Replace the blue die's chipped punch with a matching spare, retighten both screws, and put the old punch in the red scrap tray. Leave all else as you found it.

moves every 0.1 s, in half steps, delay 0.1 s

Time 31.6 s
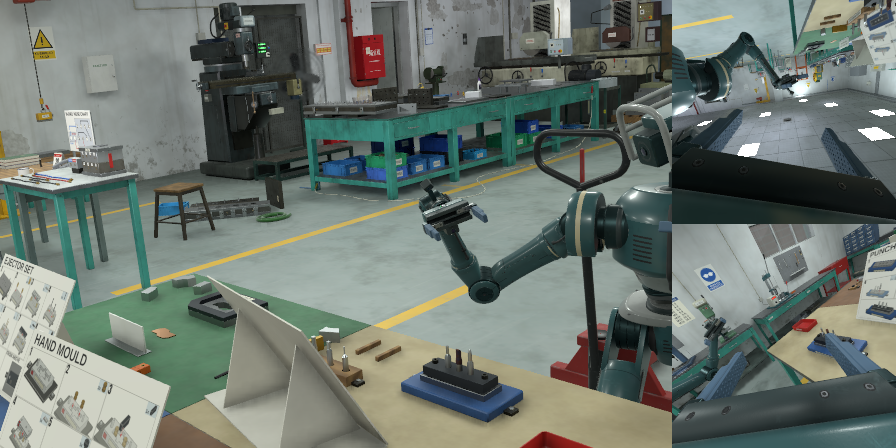C514 R564607672518507402404524484110e587669744 L657601604431507572431462438110e735653594

hold
R500496500 L500496500
R500486500e500486500 L500486500e500486500
R500472500e502472500 L500472500e500470500
R500458500e500460500 L500458500e500460500
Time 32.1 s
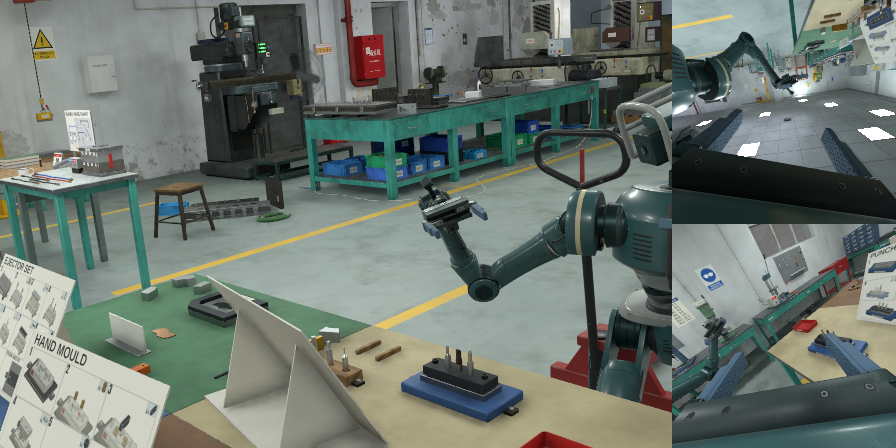C514 R564604672518507402404524484110e587666744 L657597604431507572431462438110e735650594

R500450500e496452501 L500450500e498452498
R500450500e496452501 L500450500e498452498
R500456500e498456500 L500456500e500458500
R500460500e500460500 L500460500e500460500
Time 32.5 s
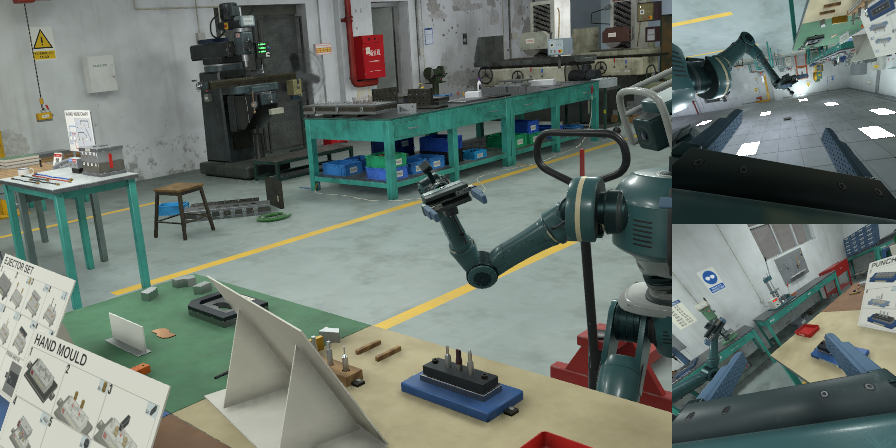C514 R564594672518507402404524484110e586656744 L657587604431507572431462438110e734640593

R500460500e500460500 L500460500e500460500
R500460500e500460500 L500460500e500462500
R500460500e500460500 L500462500e500462500
R500462500e502462500 L500464500e502462500
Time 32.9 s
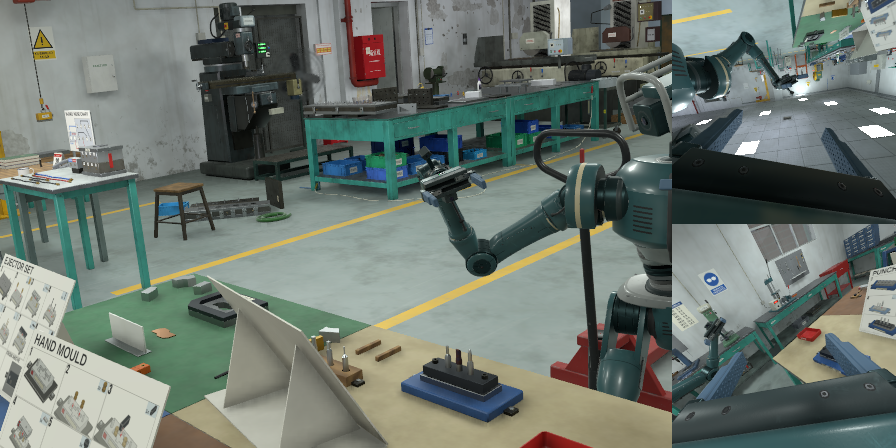C514 R564585672518507402404524484110e586647744 L657578604431507572431462438110e734631593

R500460500e502460500 L500460500e500460500
R500460500e500460500 L500458500e500458500
R500462500e500460500 L500460500e500460500
R500470500e504468499 L500470500e502466502
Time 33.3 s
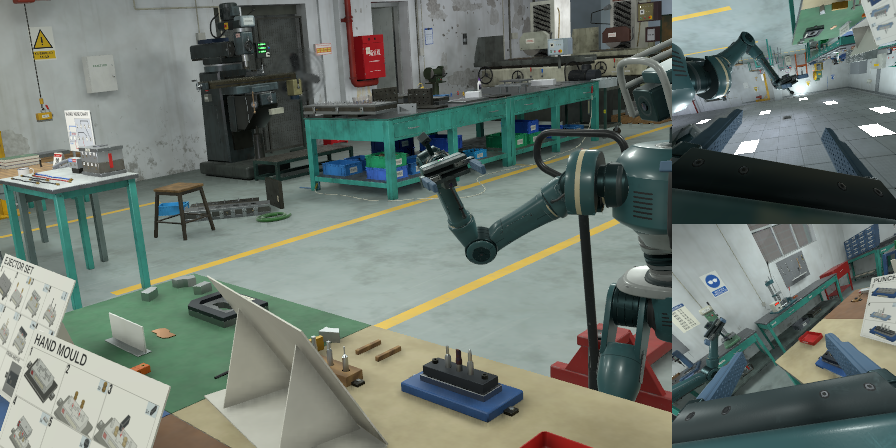C514 R564576672518507402404524484110e587638744 L657570604431507572431462438110e734623593

R500482500e507480497 L500482500e504480503
hold
L500500500
hold
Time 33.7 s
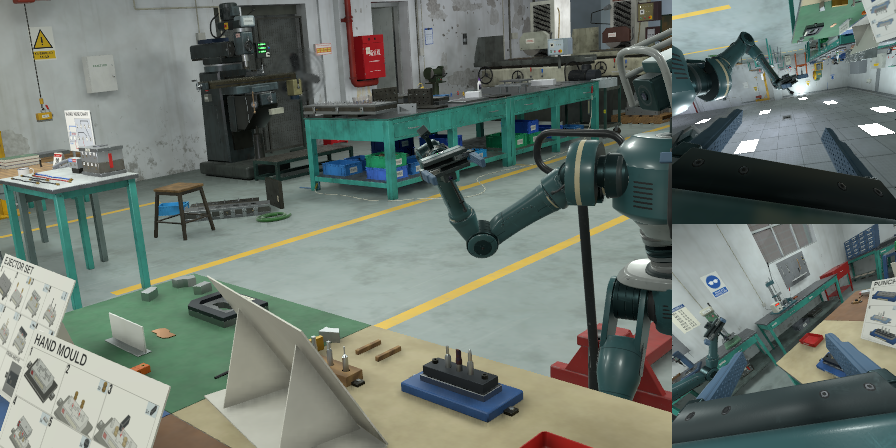C514 R564574672518507402404524484110e587636744 L657568604431507572431462438110e735620594

hold
hold
B501499499
B506495496
B513490493
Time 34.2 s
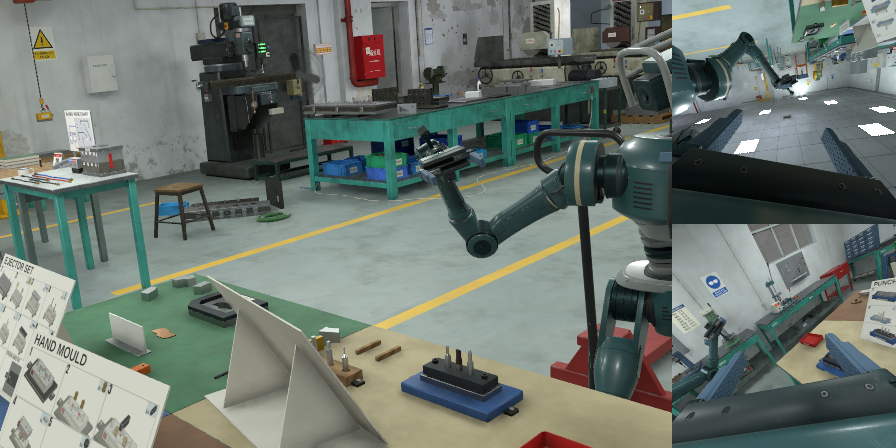C514 R563574673518507402404524485110e586636744 L656567604432507573431462439110e733620593

B520485489
B525480485
B530476481
B535472479
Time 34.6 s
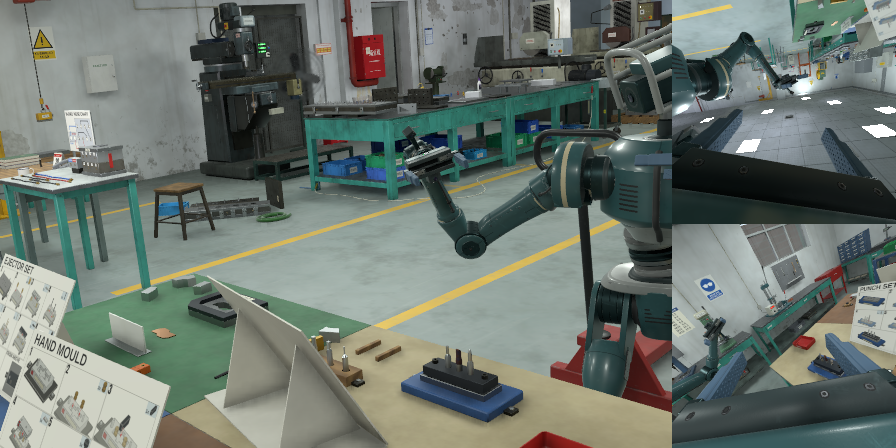C514 R550574674513507401404524489110e576636744 L640567601435507576428462442110e716620587

B540468476
B543465474
B546463473
B547462472
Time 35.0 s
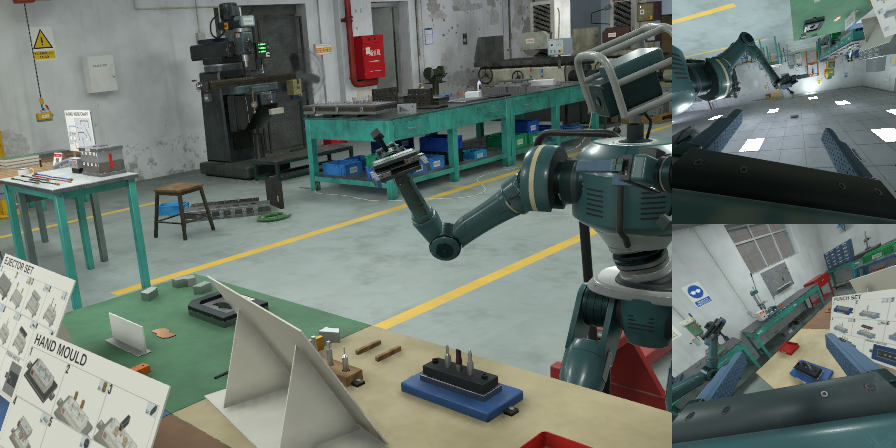C514 R526574677506507400403524496110e558636745 L610567598441507580424462447110e686620578

B547462471
B547462471
B546463472
B544465474
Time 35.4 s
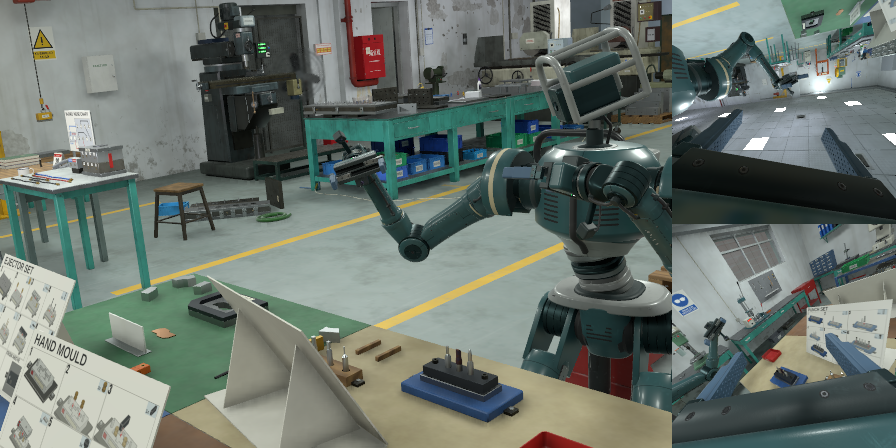C514 R499574683497507400403524504110e537636748 L576568597448507585420462454110e650620571

B541467476
B537470478
B532474480
B527479483
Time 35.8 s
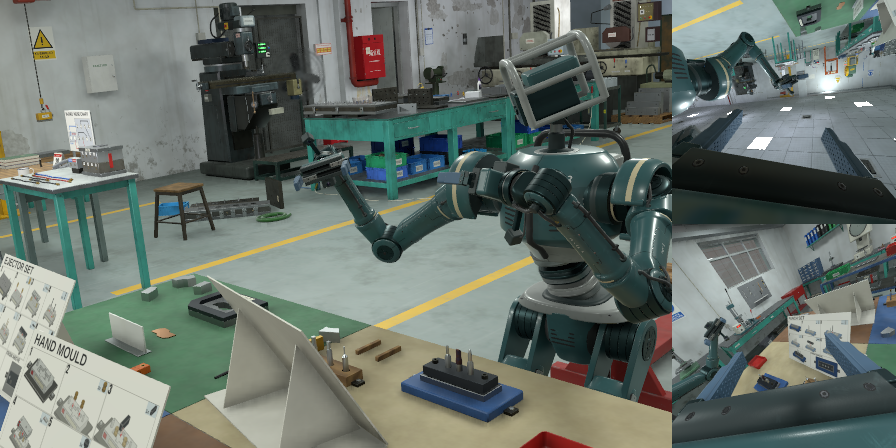C514 R481574689491507401403524510110e524636751 L552568598453507588417462459110e628620568

B521483487
B515488491
B509493495
hold
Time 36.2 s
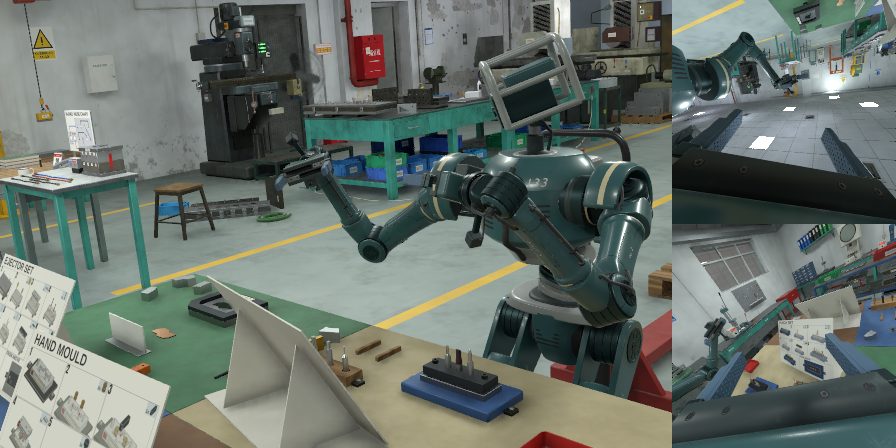C514 R470574693488507401404524514110e514636754 L538568599457507590416462462110e609620566

hold
hold
hold
hold
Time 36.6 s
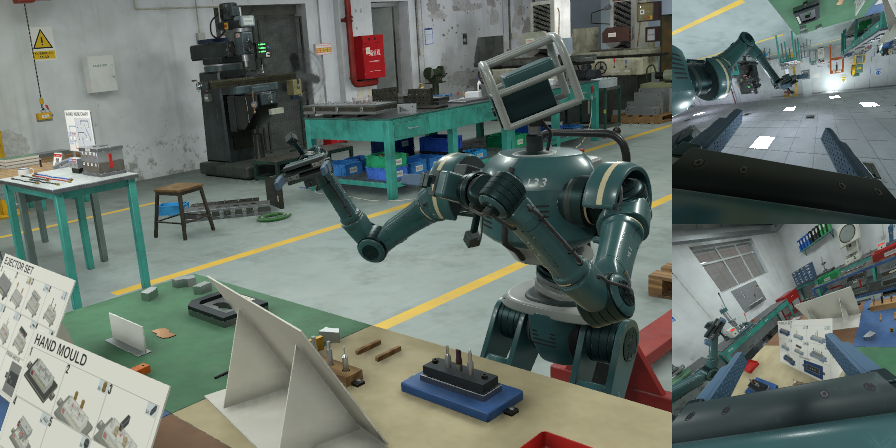C514 R470574693488507401404524514110e514636754 L539567599456507590416462462110e610620566

E505503
E526517
E559537
E592558
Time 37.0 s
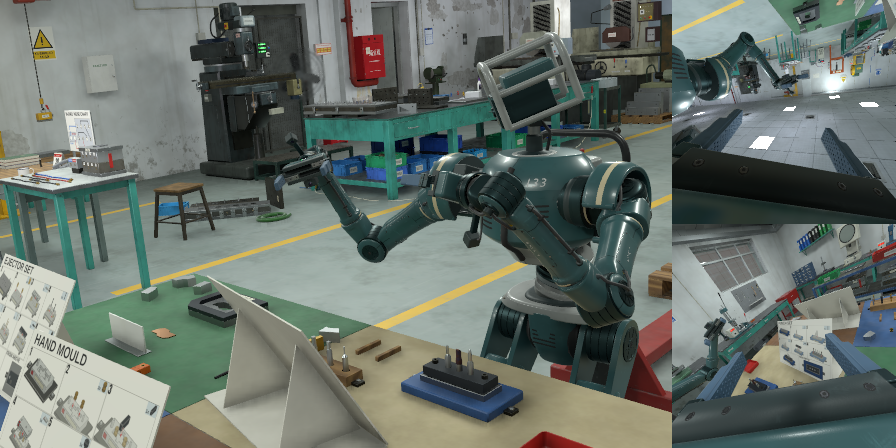C514 R470574693487507401404524514110e514636754 L538567599456507590416462462110e610620566

E613571
E615573
E598563
E565542
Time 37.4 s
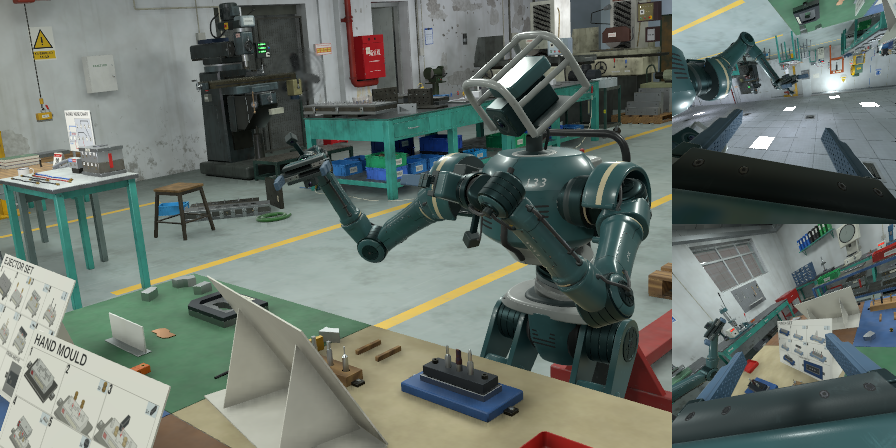C514 R470574693487507401404524514110e514636754 L538567599456507590416462462110e609620566

hold
hold
hold
hold
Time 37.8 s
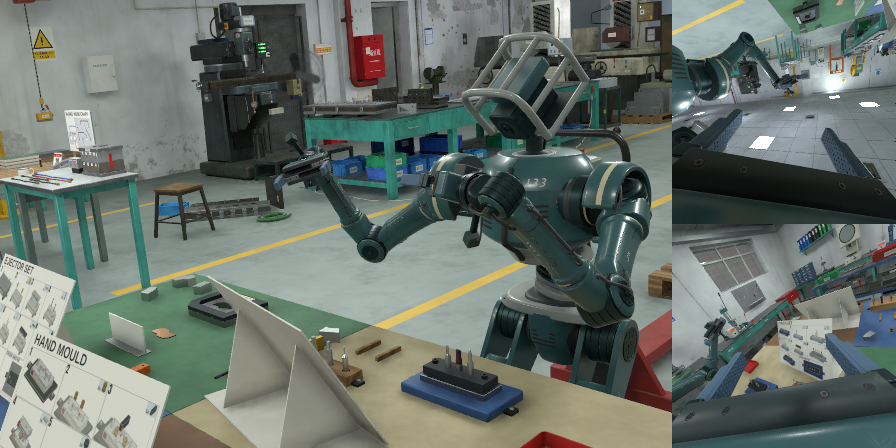C514 R470574693488507401404524514110e514636754 L538567599456507590416462462110e609620566

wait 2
R492512493504502500500 L502506497495500501500
R483528483510504499497 L506512494486500501500
R470550468518508497500 L508522491476498502500
R457570458528512496490 L510530487467498504492
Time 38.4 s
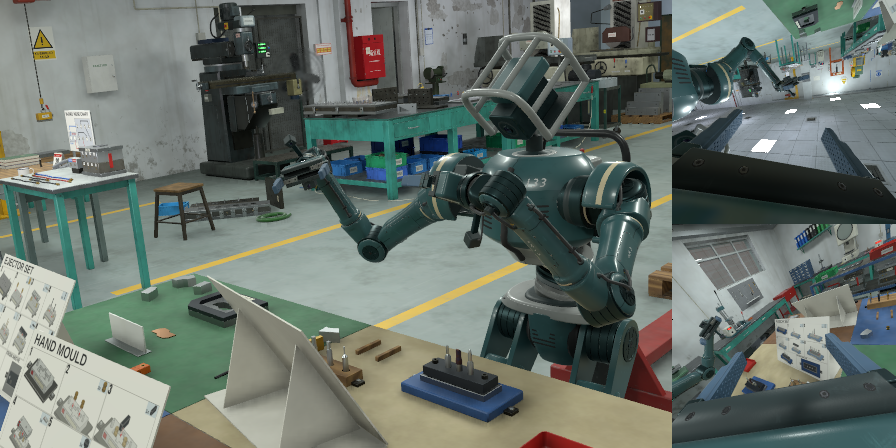C514 R468578690485512402404524517107e515635755 L539569598456513589416459465110e611618565

R452580452533514496500 L510536483462498505500
R448584450533514496489 L512536479457498505486
R447586449533514496500 L514538480457496505500
R447586452533514496490 L514536480457496505493
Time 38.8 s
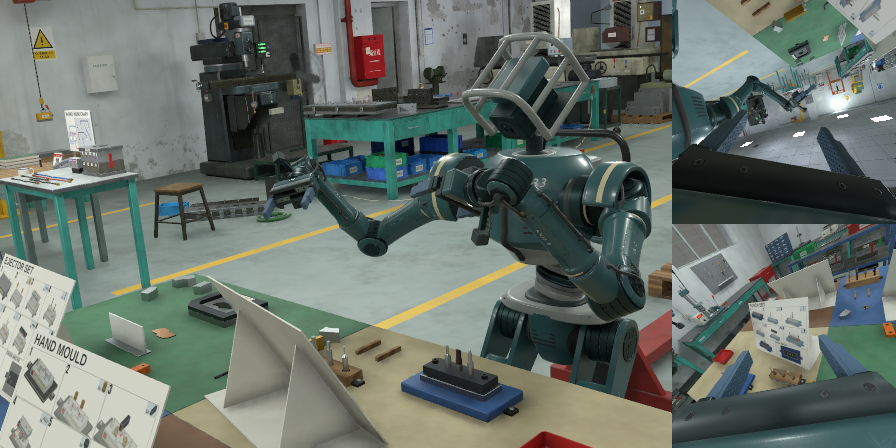C514 R457595680477535409407521532087e513630758 L542577595454536581418447477095e615614561

R447584452533514496500 L512536479457498505500
R448584450533516496489 L512536479457498505493
R447582452533516496500e461450484 L513536478457498505500
R448584455533516496488e457474458 L514534476457498505494
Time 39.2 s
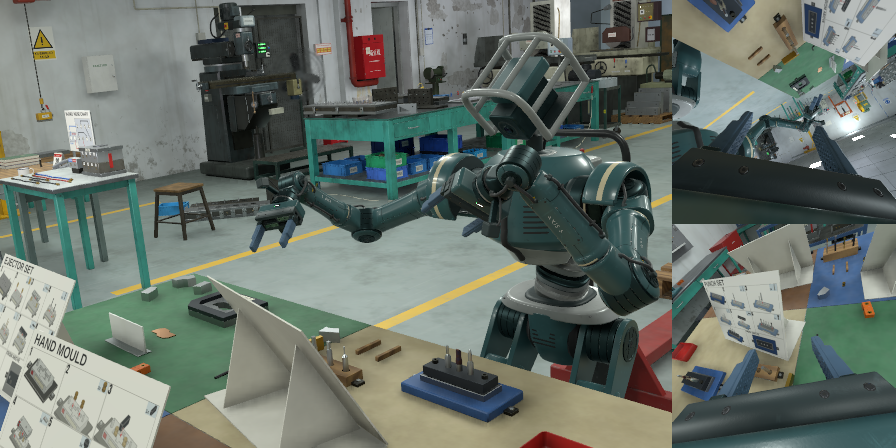C514 R446613669469556423412514546067e506619758 L544585590450558565421439493081e620611559

R450582456533514496500e457500435 L513534478459498506500
R451582454531514495489e462518419 L513534478459496506493
R455578454526514495500 L512534477457496505500
R459576459523512497493 L512532477458498503493
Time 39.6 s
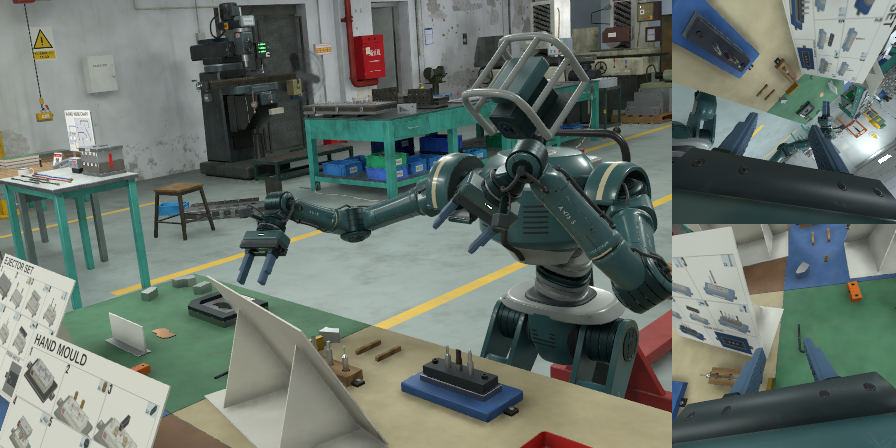C514 R434631659465573442418506557047e498621742 L547592585446572543424436511068e625610557

R465574465517510499500 L513530478458498503500
R470572468511510497500 L514530476457498505494
R473568472507510497500 L514530476459498506500
R474568473505510499500 L513530475459498506493
